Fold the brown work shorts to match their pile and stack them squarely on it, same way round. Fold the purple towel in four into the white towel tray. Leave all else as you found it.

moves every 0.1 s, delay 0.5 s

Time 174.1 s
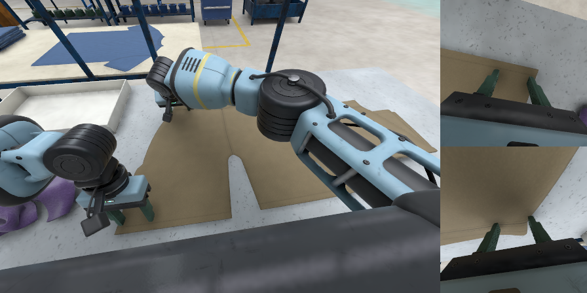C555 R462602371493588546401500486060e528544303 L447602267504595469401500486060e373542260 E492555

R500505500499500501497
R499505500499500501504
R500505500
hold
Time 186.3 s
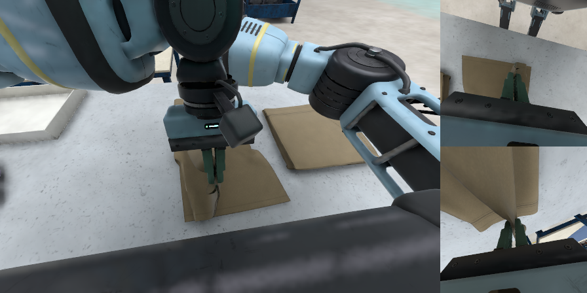C555 R478588373473588538404476487008e556538310 L498563278505594466401500486004e420519288 E492555

R501504500498500505500 L513516502
R502504500498500505500 L514516502501500500500
R503503501498500505500 L514516502
R502504501498499505500 L514517502
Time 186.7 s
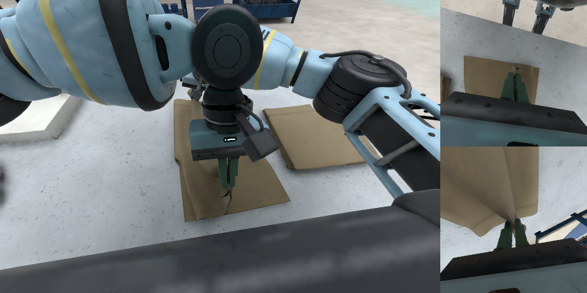C555 R478590373465587535406468487008e560541311 L504571279505594466401500486004e425523290 E492555

R502504500498499505500 L514516502
R502504500499500505500 L514516502501500499500
R502504501499500505500 L514516502
R502504501499499505500 L514516502501500500500
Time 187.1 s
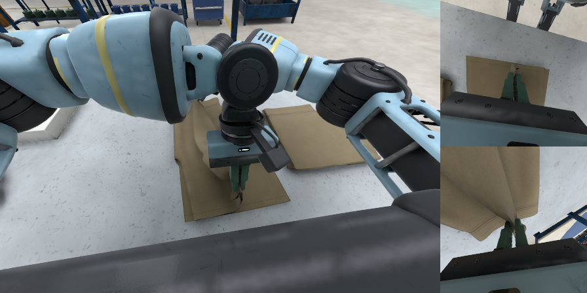C555 R479592373459585532409460488008e563544311 L510578280504594467401500486004e431525291 E492555

R503505501498499505500 L514516502
R502505500498500504500 L515516502501500500500
R502504501499500504500 L514516502
R502505500499500505500e507504499 L513515502e515505499
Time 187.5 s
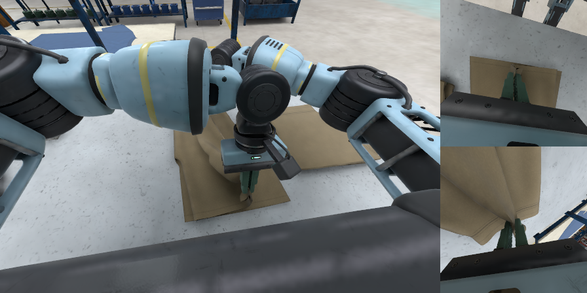C555 R480594374452583530412454488008e566547310 L516586281505594467401500486004e437529292 E492555

R502504500499500504500 L511512502501500500500
R501502500 L508508501
R500501500500500501500 L504504500
hold
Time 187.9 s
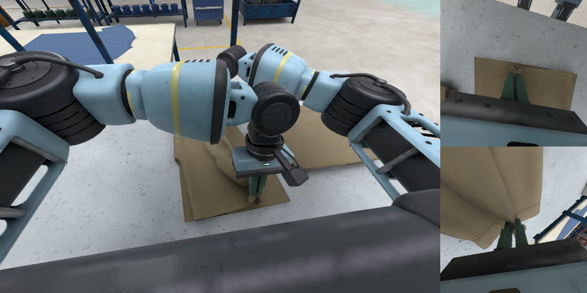C555 R481596374446580528416447489008e569551310 L522593282504595469401500486004e444533292 E492555

hold
hold
R501500500500500498500 L501501500500500500510
R503500501500500496509 L503501500500500500513
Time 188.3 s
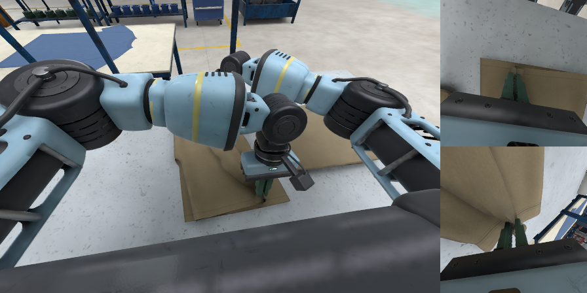C555 R482598374442577527419443489008e571552310 L527598283504595470401500486004e449536292 E492555

R504500501501500494500 L505501500
R505500501501500493513 L505500501500500500511
R505500500501500492500 L505500501
R506500501501500492511 L506500500500500500511
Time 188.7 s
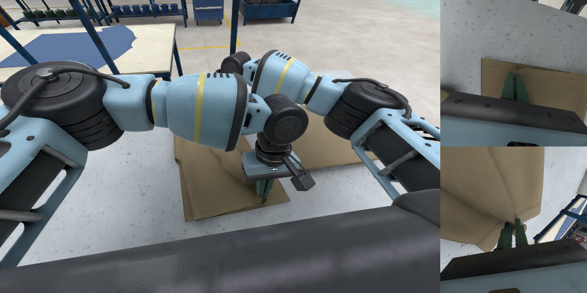C555 R482598374442577527419443489008e572552310 L527598283504595470401500486008e449536292 E492555

R506499501502500492500 L506500500
R506500501501500492511 L506500501500500500511
R505500500501500492500 L506500501
R505499501501500493505 L505500501500500500504
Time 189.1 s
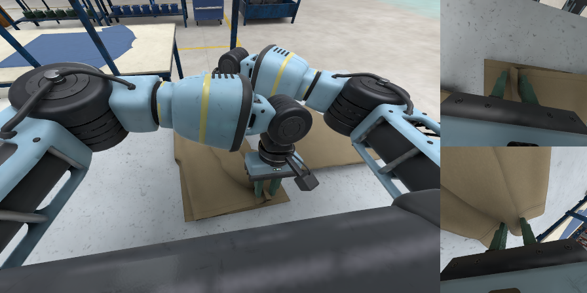C555 R484598374449582528414450489028e570550310 L529599283504595470401500486028e451536292 E492555

R505500501501500494500 L504500501
R504500501501500496500 L503500500e503506500
L502500500
R500500500500500499500
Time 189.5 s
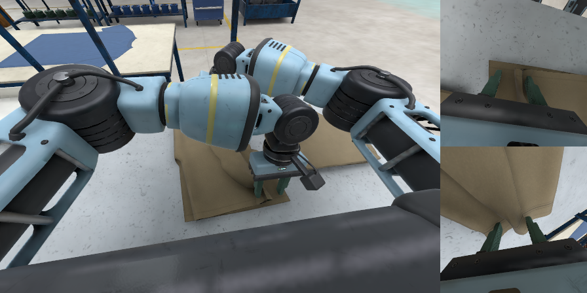C555 R486597375459587529409461488050e568547310 L532599283504595470401500486050e454537291 E492555

hold
hold
hold
hold
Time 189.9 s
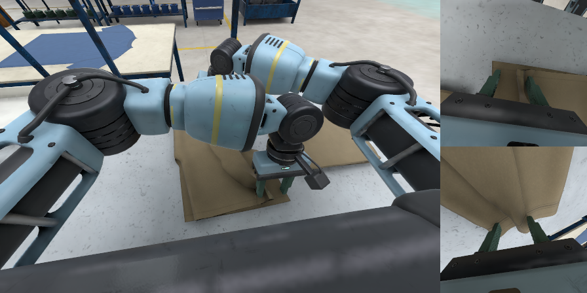C555 R488597375466589530406468487055e566544311 L534598283504595469401500486055e455537291 E492555

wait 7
R501491499500500499500 L500490500
R502482499501500497500 L500481500501500500500e498496500
R503474498501500495500 L499474500503501500500e498495500
R505473497501499494504 L497474499503502500505e496491500
R507477496501494493500 L494478500503506499500e495488500
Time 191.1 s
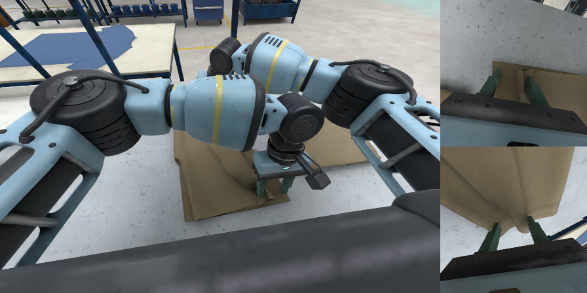C555 R488597375467589530406469487055e566544311 L534598283504595470401500486055e456538291 E492555

R510482496500488492507 L490485501503511498505e491492501
R512485495500486492500 L482488502504514498500
R515488494500485492504 L476490503504515498504
R516486494501485493500 L471490505503514497500
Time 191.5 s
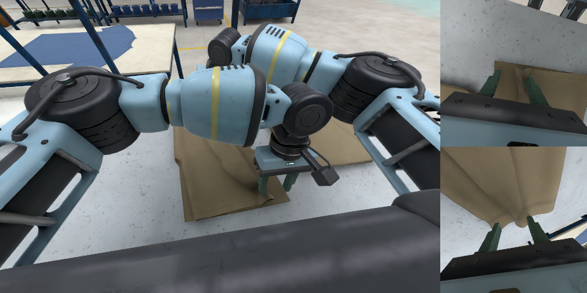C555 R489590374470590531405473487055e565540311 L533592283504596471401500487055e455537291 E492555

R518490492500486492505e511490498 L468492505503514497505
R519491492500486492500e511487498 L465493505503515498500
R519491492500485492504e511490498 L463494505503515498504
R519493492500485492500 L464496506503514498500
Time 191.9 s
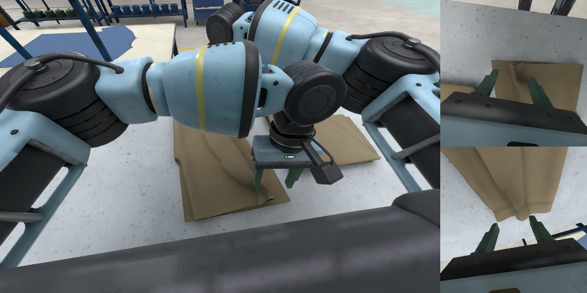C555 R493582372476593527405484473065e566534311 L529584283503597476400503501065e451532292 E492555

R518494492500486492504 L466497506504514498504
R517494493500486493500 L468498506504515498500
R516495493500485495504 L470499506503515497504
R515495493501485497500 L473500506503515497500
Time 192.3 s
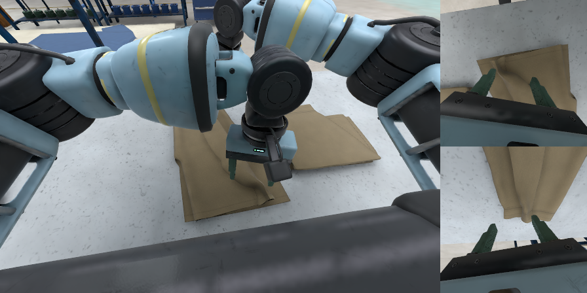C555 R500576369481595523412494453074e571530310 L515580286502598481403506523074e438531292 E492555

R514496493501484498504 L474500506504515497504e473501492
R513496493500484499500 L474500507504515497500e471500490
R513496493500485499504 L474500507504515497504
R513496494500485499500 L474500507504516497500
